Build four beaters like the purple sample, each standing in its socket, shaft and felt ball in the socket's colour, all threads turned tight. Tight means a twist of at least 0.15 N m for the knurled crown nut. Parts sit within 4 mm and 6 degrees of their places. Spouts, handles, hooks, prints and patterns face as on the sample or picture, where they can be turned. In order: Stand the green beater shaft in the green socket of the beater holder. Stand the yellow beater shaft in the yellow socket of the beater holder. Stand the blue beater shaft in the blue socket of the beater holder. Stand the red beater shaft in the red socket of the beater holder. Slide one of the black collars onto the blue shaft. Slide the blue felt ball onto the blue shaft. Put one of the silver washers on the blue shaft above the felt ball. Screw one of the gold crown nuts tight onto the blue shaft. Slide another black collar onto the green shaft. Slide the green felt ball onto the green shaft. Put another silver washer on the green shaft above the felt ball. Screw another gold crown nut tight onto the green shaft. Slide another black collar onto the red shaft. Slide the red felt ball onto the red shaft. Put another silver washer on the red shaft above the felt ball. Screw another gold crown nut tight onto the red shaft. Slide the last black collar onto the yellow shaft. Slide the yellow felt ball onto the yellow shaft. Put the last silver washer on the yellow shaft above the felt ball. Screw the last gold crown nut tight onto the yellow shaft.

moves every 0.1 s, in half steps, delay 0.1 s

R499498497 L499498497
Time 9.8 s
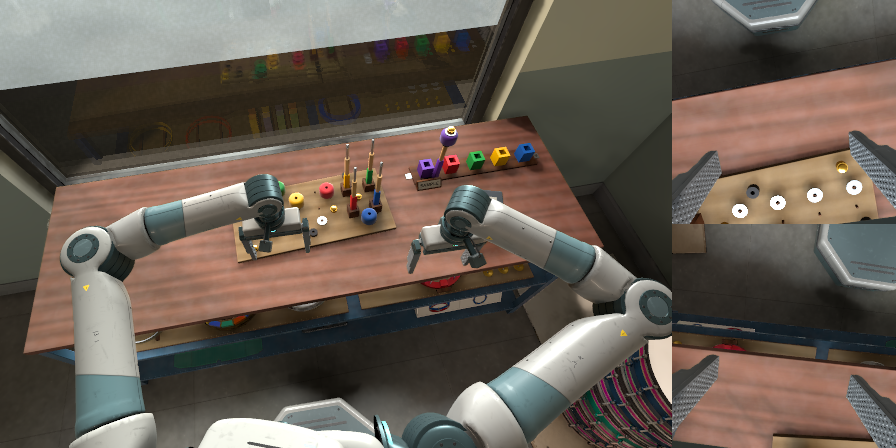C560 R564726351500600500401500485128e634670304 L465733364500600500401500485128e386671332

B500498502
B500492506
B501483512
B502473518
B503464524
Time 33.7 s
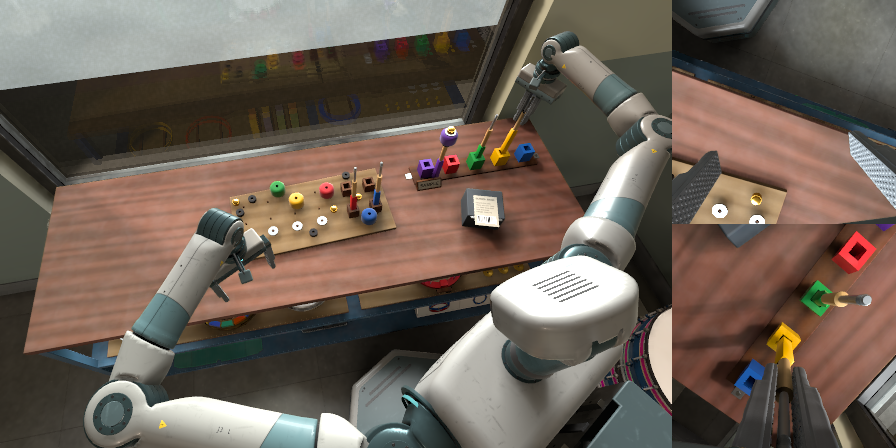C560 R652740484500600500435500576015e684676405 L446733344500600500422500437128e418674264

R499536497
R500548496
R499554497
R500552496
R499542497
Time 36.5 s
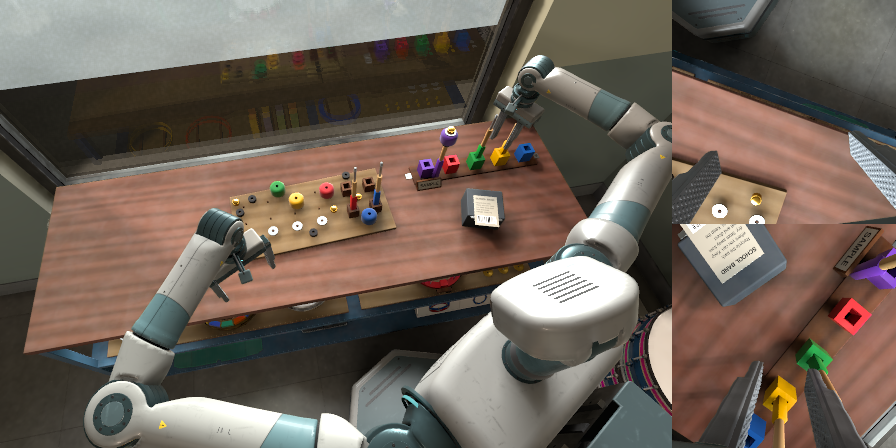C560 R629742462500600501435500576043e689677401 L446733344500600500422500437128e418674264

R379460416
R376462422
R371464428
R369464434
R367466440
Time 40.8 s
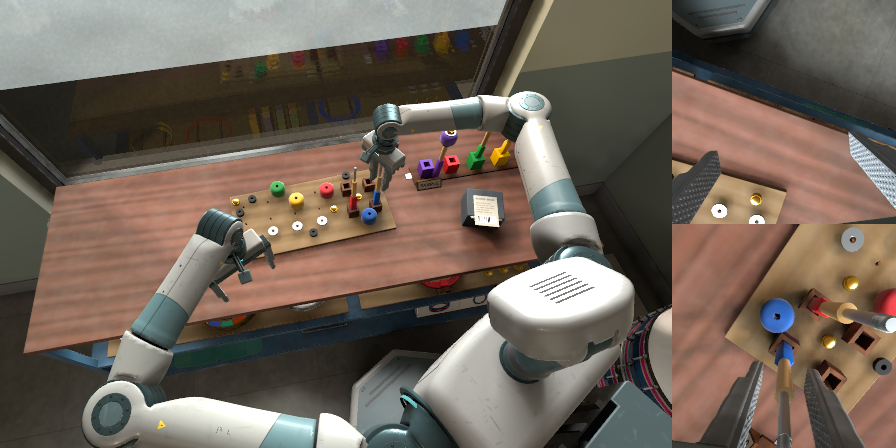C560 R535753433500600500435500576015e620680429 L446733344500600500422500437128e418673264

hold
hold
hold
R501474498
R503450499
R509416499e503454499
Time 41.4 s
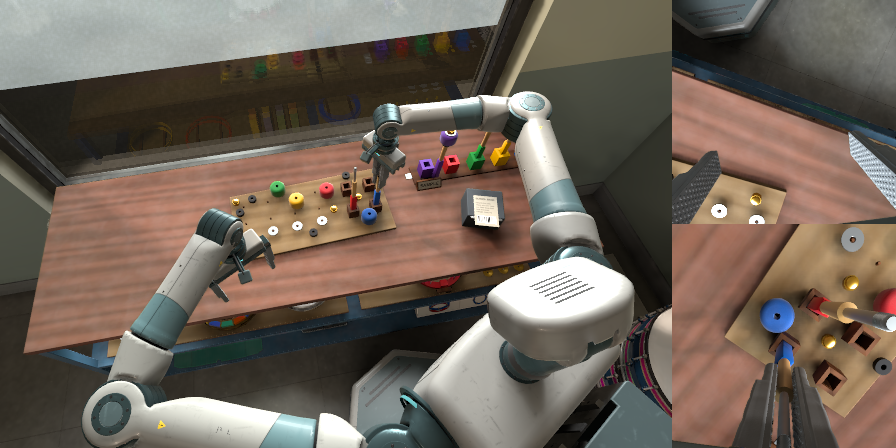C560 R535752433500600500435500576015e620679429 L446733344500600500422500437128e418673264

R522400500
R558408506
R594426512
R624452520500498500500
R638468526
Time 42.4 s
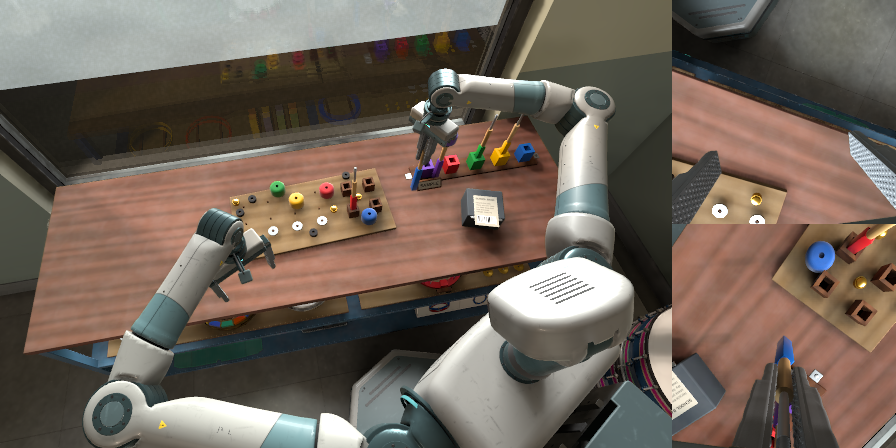C560 R574732441499600500435500576015e658672421 L446733344500600500422500437128e418673264

R640496537e602508451
R639496541
R638496543501498498500
R638498543
R637498545
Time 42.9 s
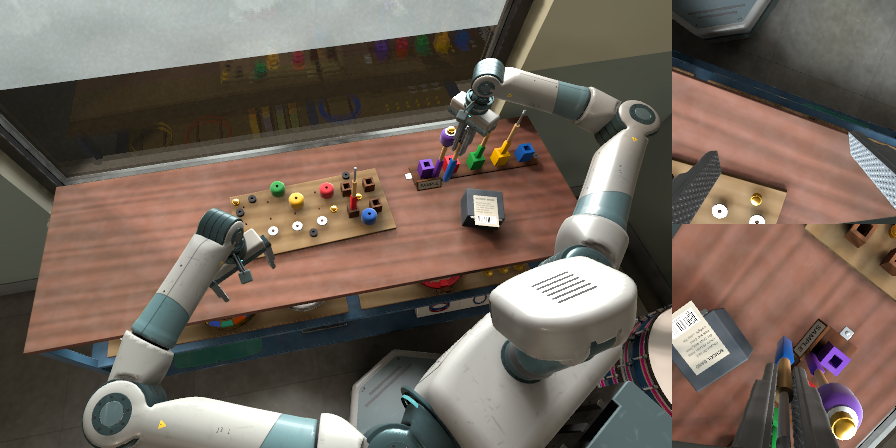C560 R599731449500600500434500575015e677674410 L446733344500600500422500437128e418673264

R636500547
R636500549
R635500550
R633500554
R633502556
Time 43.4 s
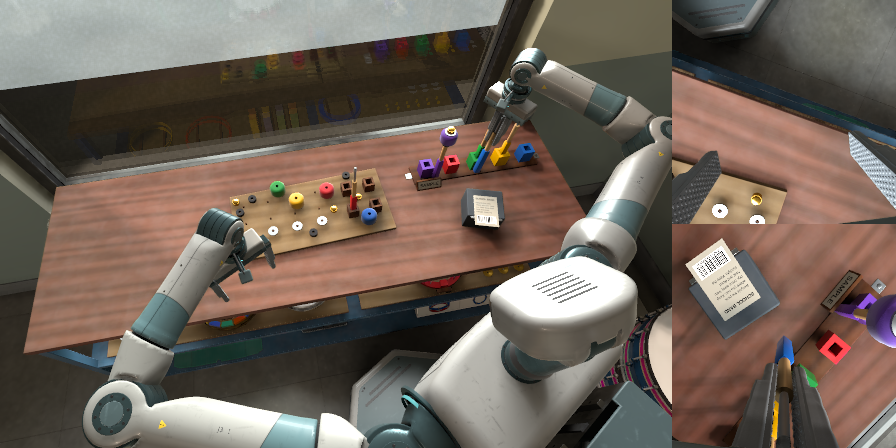C560 R626732459500600500434500575015e689676401 L446733344500600500422500437128e418673264

R632502558
R631504560
R630504563503498499500
R626506566
R622508571
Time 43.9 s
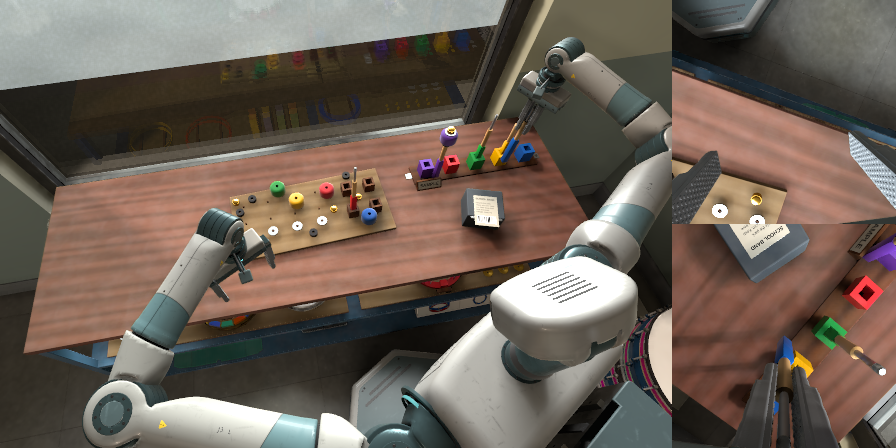C560 R652733471499600500434500575015e693677397 L446733344500600500422500437128e418673264

R614510574
R604510574501500498500
R580510565
R554510552
R528506533
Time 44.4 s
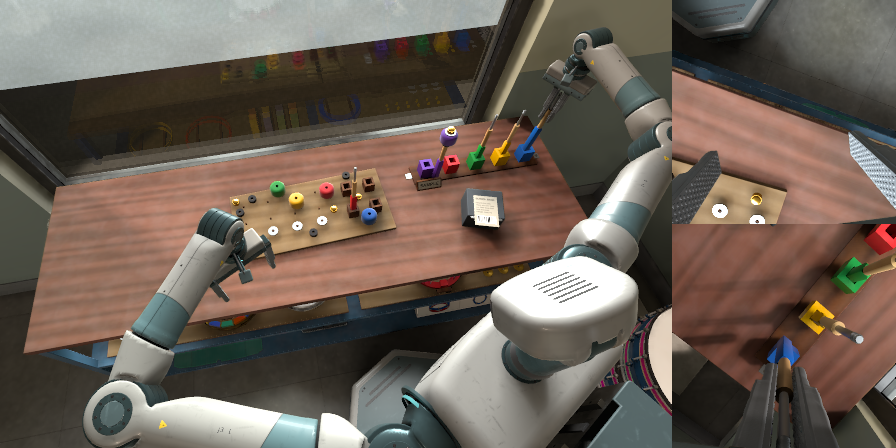C560 R673736485499600499433500574015e687677403 L446733344500600500422500437128e418673264

hold
hold
hold
hold
hold
hold
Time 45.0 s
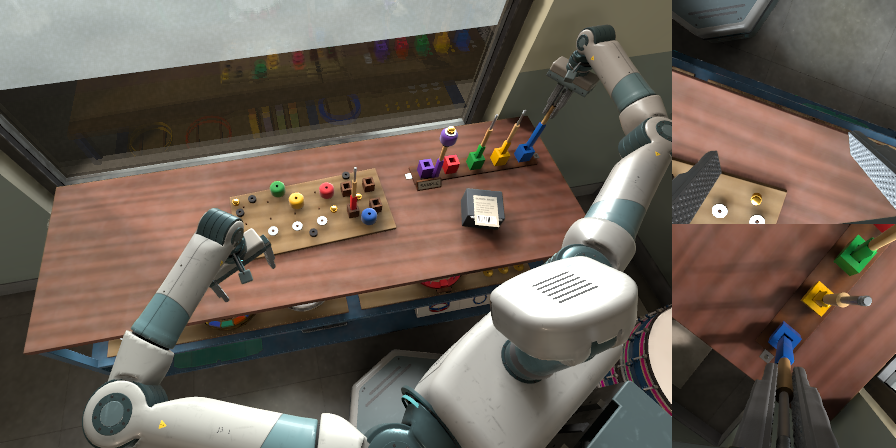C560 R676737489500600500433500574015e686677404 L446733344500600500422500437128e418673264

hold
R497494497
Re496492500
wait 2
R500496496
hold
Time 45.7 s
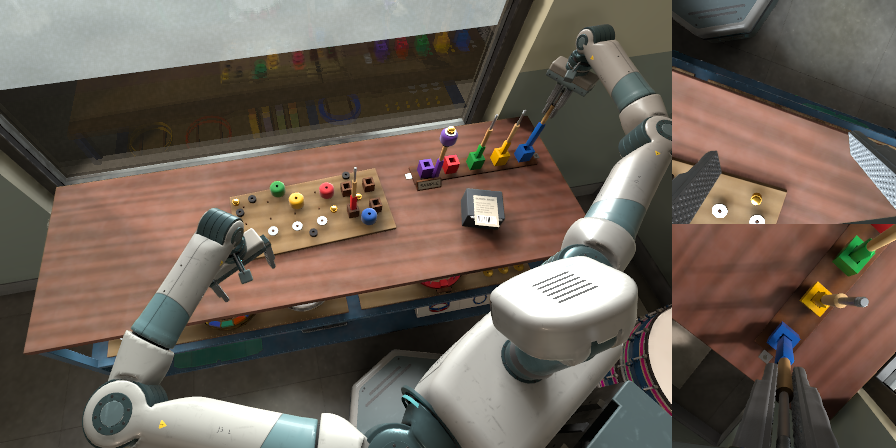C560 R675737489500600500433500574015e686676404 L446733344500600500422500437128e418673264

hold
R500508496
R500520496500502500500
R500526496
R499526497
R499530497
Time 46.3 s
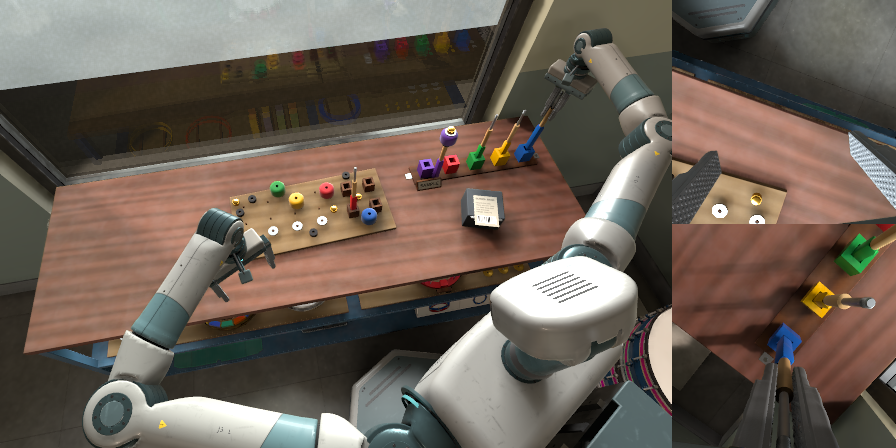C560 R675740489500600500434500575015e686677404 L446733344500600500422500437128e418673264

R500536496
R500548496
R500556496
R501552498
R499542497
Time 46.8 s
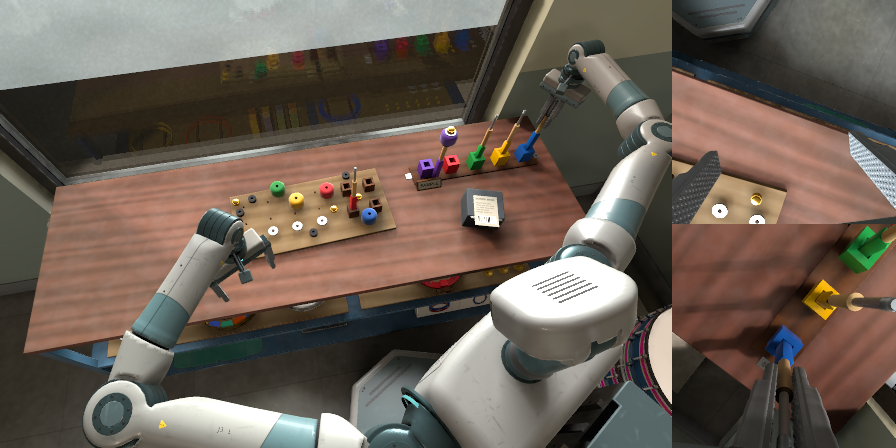C560 R675750489500600500434500575015e686679404 L446733344500600500422500437128e418673264

R499526497
R500516496
R500506496
hold
hold
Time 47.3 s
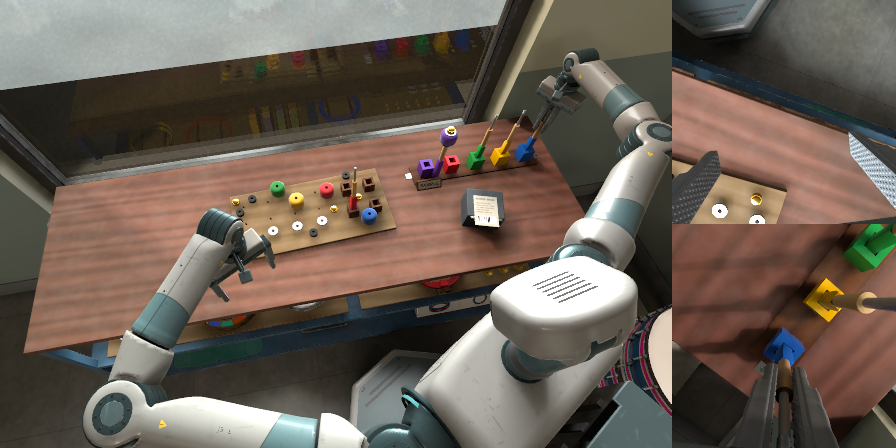C560 R675754489500600500434500575015e686680404 L446733344500600500422500437128e418673264

R499498497500500500525
hold
hold
R501498498
hold
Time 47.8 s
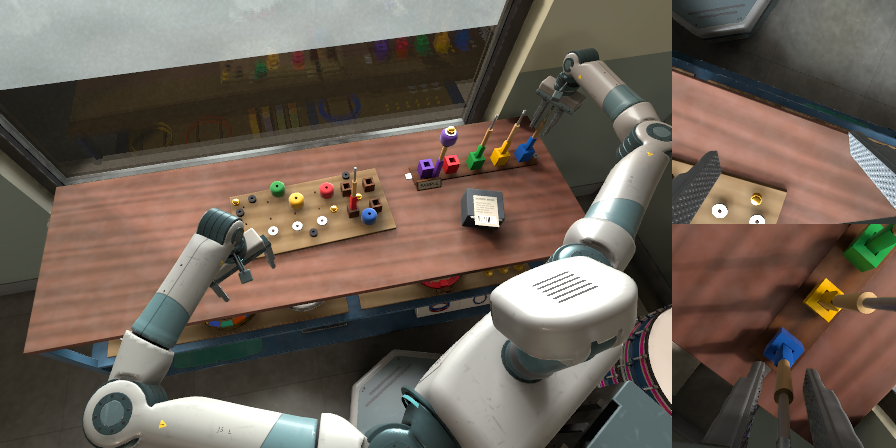C560 R675754489500600500434500575040e686680404 L446733344500600500422500437128e418673264

hold
hold
R486480486
R472464469
R451448441
R435442415500500500503
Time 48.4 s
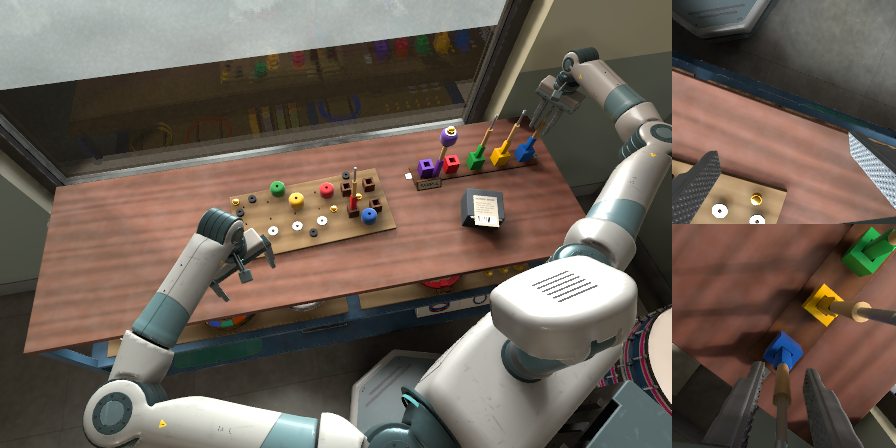C560 R672751485500600500434500575040e689679401 L446733345500600500422500437128e418673264

R423444397
R415452386500500500500
R410458381e542500455
R405464382e534504464
R400466386e522504479
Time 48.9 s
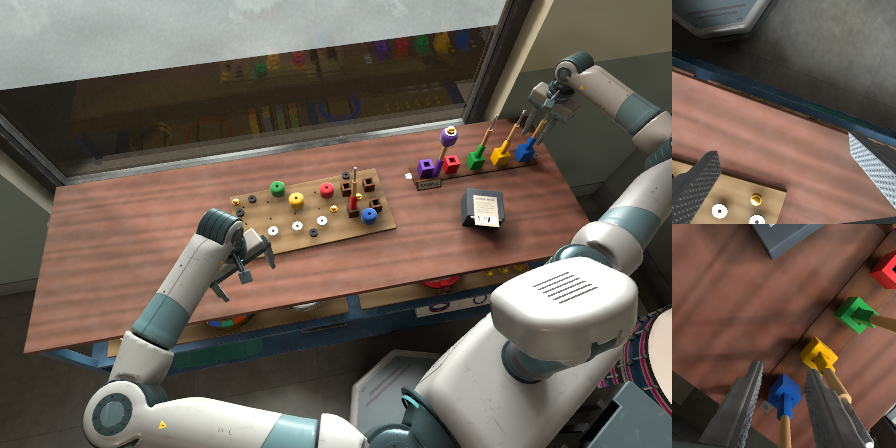C560 R656742465501600501434500575043e699678391 L446733344500600500422500437128e418673264

R394468390e510502491
R390468393e498498504
R384470397e487498516
R379472404
R376472411
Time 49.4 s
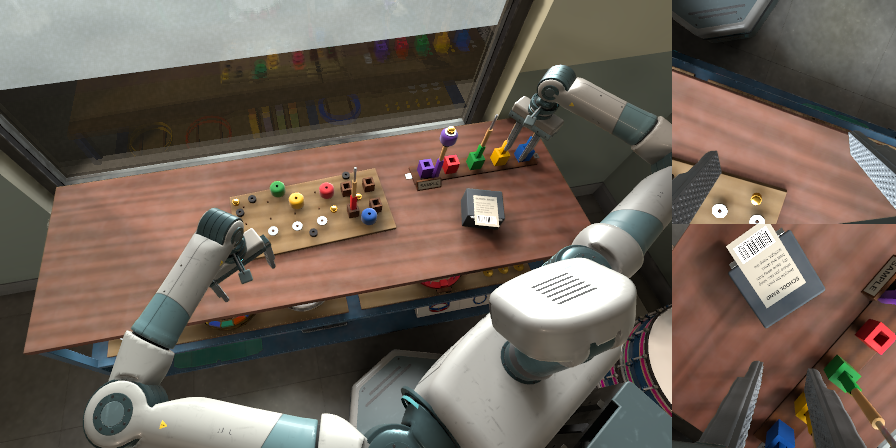C560 R634736445501600501434500575043e699678390 L446733344500600500422500437128e418673264

R371472420
R367474424e434488566
R364474432e422482574 Le501496503
R361474439e410478578
R358476447e395474583
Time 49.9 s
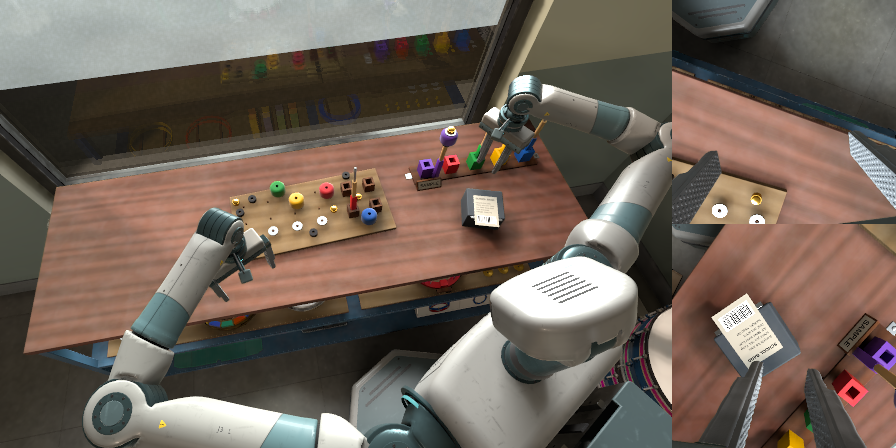C560 R608731431501600501434500575043e687675403 L446733344500600500422500437128e418673265

R356476455e386478583
R353476462e372474582
R353476468
R350480476
R350480482
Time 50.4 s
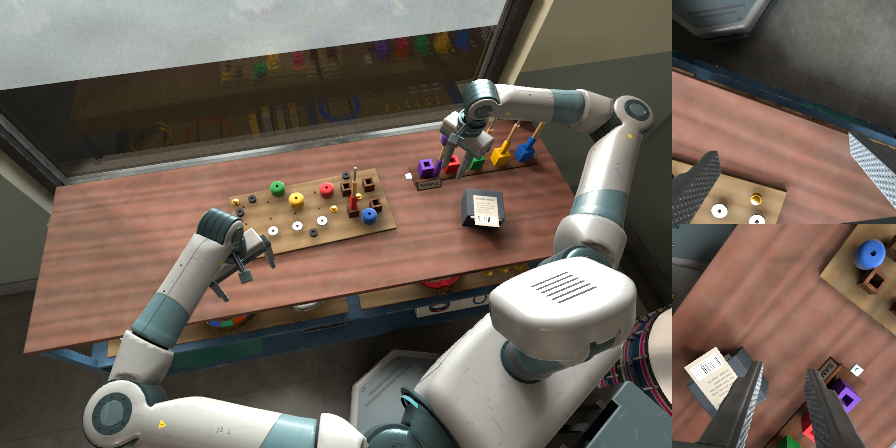C560 R576727424501600500434500575043e663670418 L446733344500600500422500437128e418673264

R350482491
R351482496
R350484502e350482534
R350486508e349482525
R350488514e349482516
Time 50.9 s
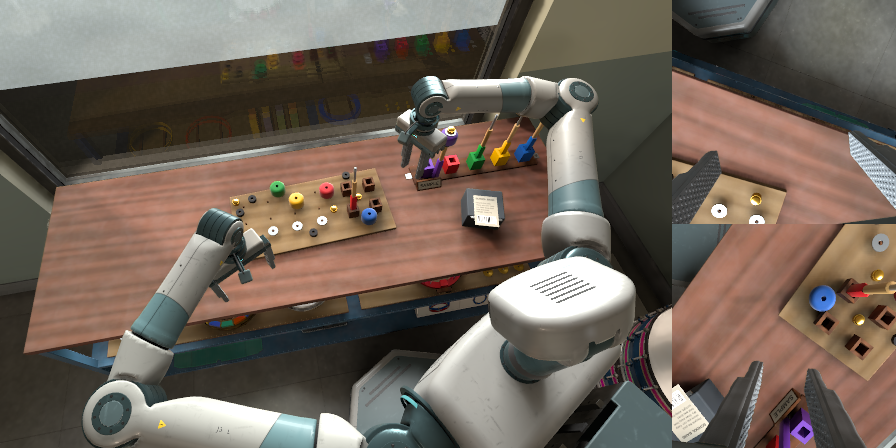C560 R549724424501600500434501575043e633667427 L446733344500600500422500437128e418673264

R352490518
R356494519
R367498519
R391502512
R418504506
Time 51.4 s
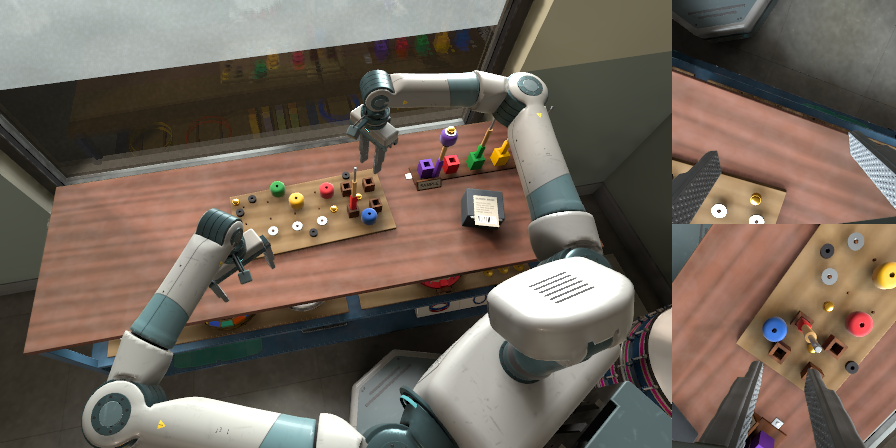C560 R521723428501600499434501575043e606665428 L446733344500600500422500437128e418673264

R452504500
hold
hold
hold
hold
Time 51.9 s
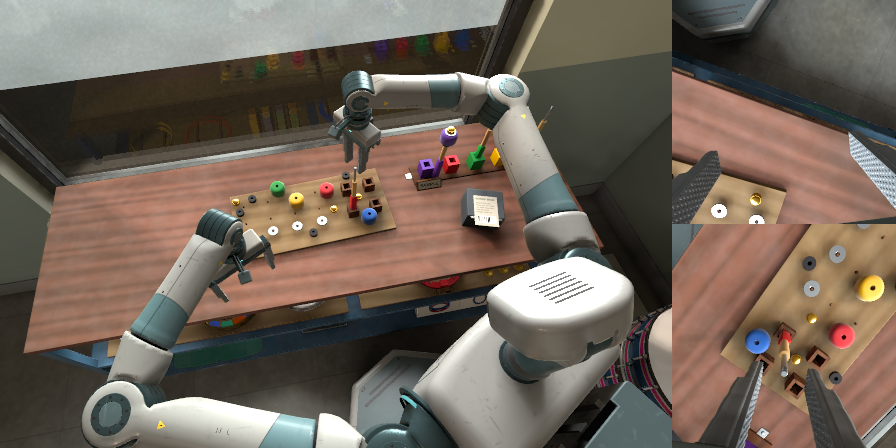C560 R515724428500600500434500575043e600665427 L446733344500600500422500437128e418673264

hold
hold
hold
R504498500
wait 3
R503500499
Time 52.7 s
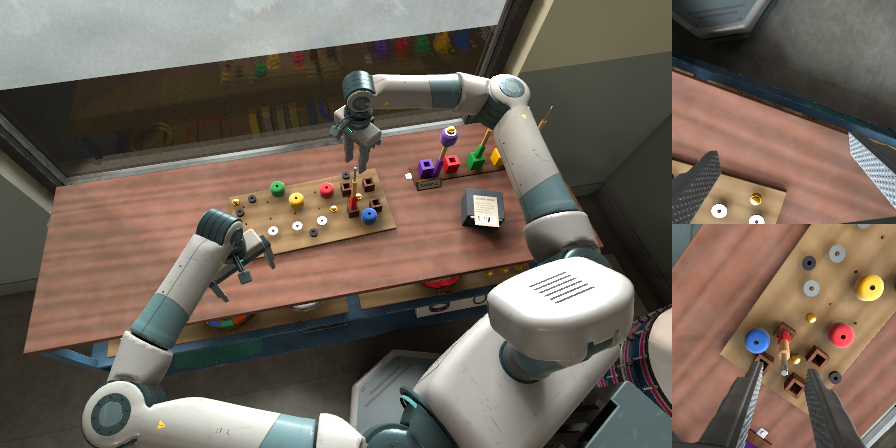C560 R515724428500600500434500575043e600665427 L446733344500600500422500437128e418673264

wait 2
R503520499
R502544501
R502578501
R503602499
R503614499
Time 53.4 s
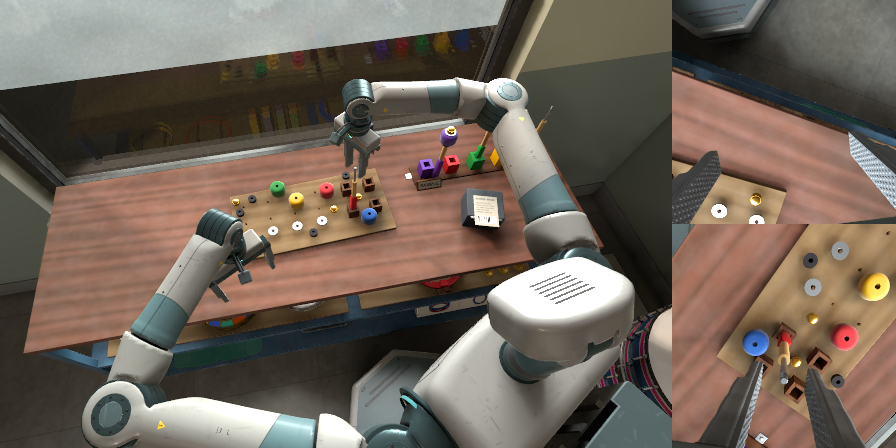C560 R515734428500600500434500575043e600671428 L446733344500600500422500437128e418673264

R503614499
R503596499e496548500
R503572497
R502542496
hold
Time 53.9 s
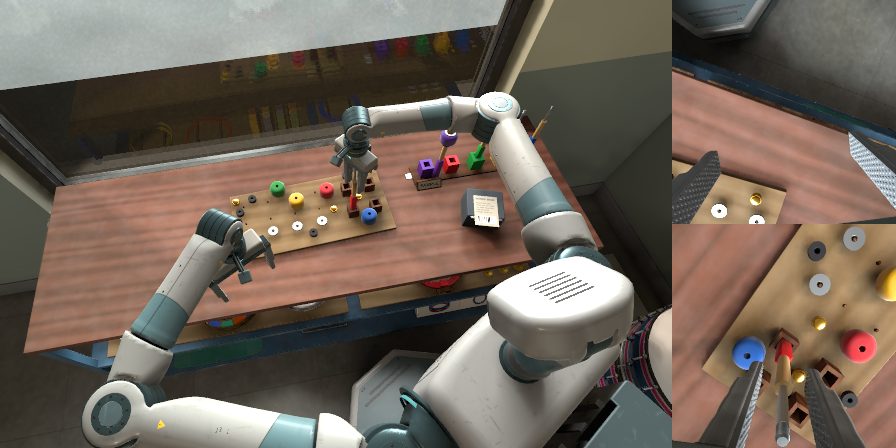C560 R516752428500600500434500575043e601680428 L446733344500600500422500437128e418673264

hold
R502498501500500500460
R503498499500500500460
R503498499500500500469
hold
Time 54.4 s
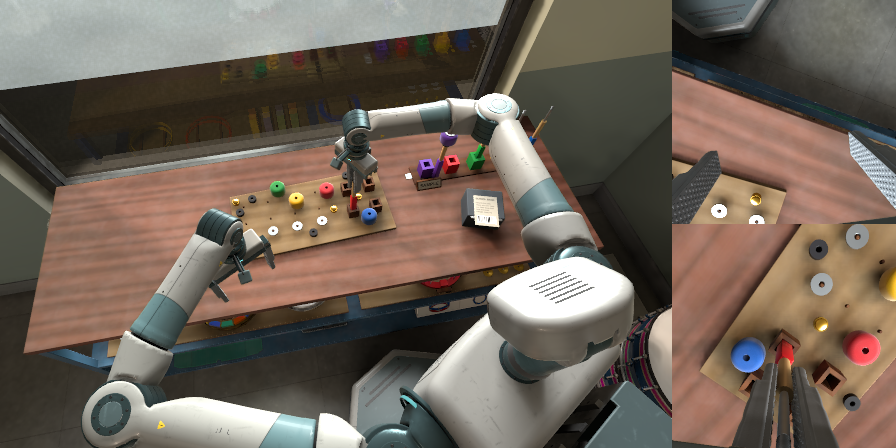C560 R516753428500600500434500575015e601680428 L446733344500600500422500437128e418673264

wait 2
R501474498
R501446498
R503406499500496500500
R508378497500490500500
R517362490502482501500
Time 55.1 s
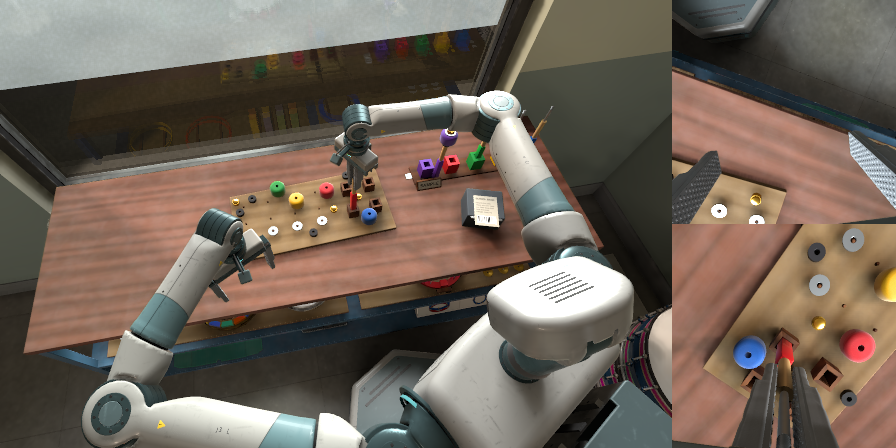C560 R516745428500600500433500574015e601674428 L446733344500600500422500437128e418673264

R530356484500474500500
R546358478500470500500
R558362474500468500500e543430496
R570368472500468500500
R580374472498468499500
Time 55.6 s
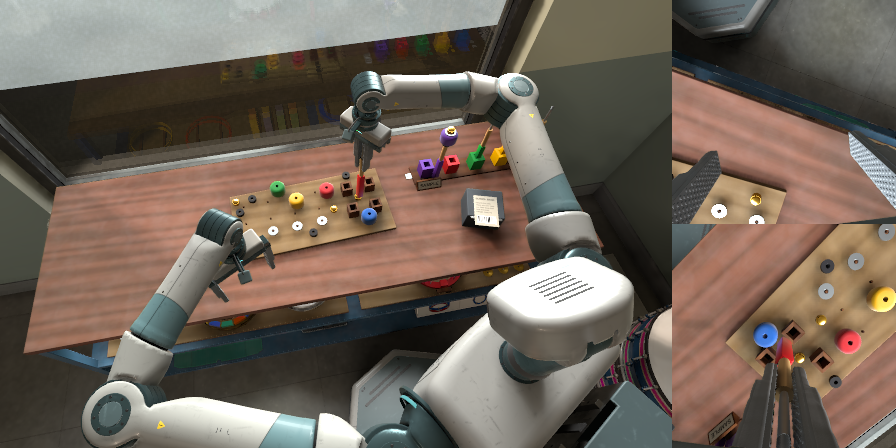C560 R523717425500600501421499561015e609661428 L446733344500600500422500437128e418673264

R589380471498468499500e569434489
R597386474498468499500e578428484
R606394478500468500500e591420477
R615404482501468498500e599432473
R625418490501466498500e610442469
